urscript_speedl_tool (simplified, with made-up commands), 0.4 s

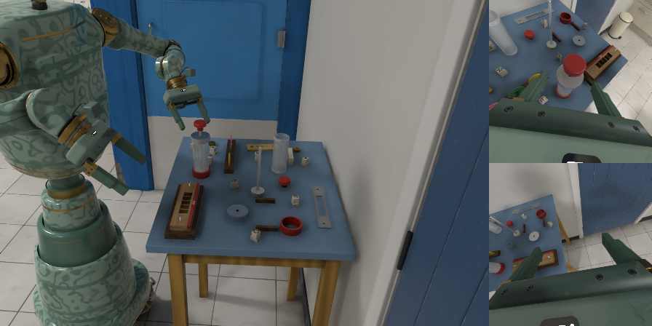R -222 450 712, 77 63 -7, -9 0 -100, 110. L -142 541 1163, 45 64 -62, -81 0 -59, 80. Base. Camera 717, 2 51 86, 100 -3 0

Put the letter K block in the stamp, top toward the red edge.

right: speedl(in_tool([0.000, 0.000, 0.000, 0.00, 0.00, 0.00]), a=5)
right: rq_move(0)
left: speedl(in_tool([-0.044, -0.042, -0.001, 0.11, -0.06, 0.00]), a=5)
left: rq_move(85)
set_base([0.000, 0.000, 0.000])
